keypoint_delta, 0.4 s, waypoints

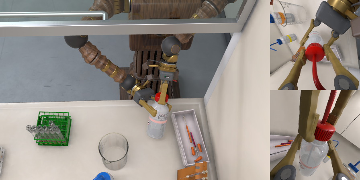R 125 1079 527, 63 -23 -74, -75 -45 -49, 70. L 128 1039 563, -11 81 -57, 6 58 81, 49. Camera 1227, 2 87 50, 100 -2 0

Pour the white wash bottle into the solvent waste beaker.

R500500500493495495507503505 L500500500499494493500505508
